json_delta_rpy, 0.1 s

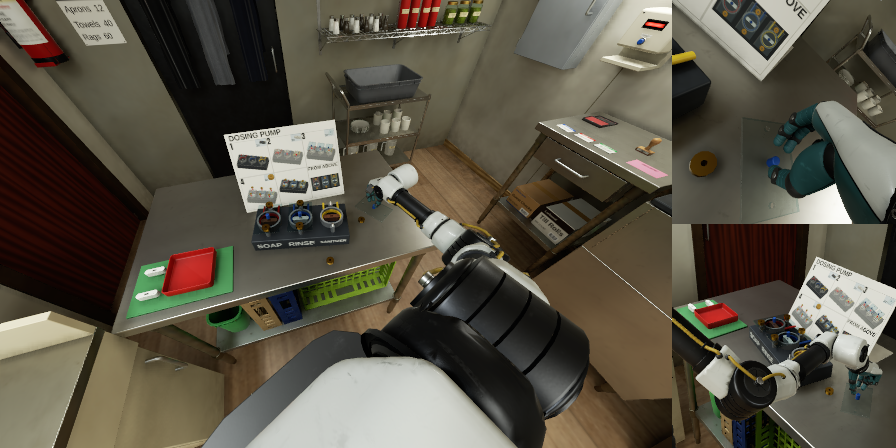R 448 -588 47, 1 0 -100, 95 -30 1, 23, tips 15 28 124, 24 66 125, 6 66 125, -10 41 60, -22 40 54. Base. Head -40 50. Camera 51 -56 682, 49 -41 -77, -64 -77 0

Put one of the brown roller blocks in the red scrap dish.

{"arm": {"position": {"x": 1.6, "y": 14.0, "z": 16.9}, "rotation": {"roll": -0.6, "pitch": -0.3, "yaw": -1.8}, "grip": 0.23}}
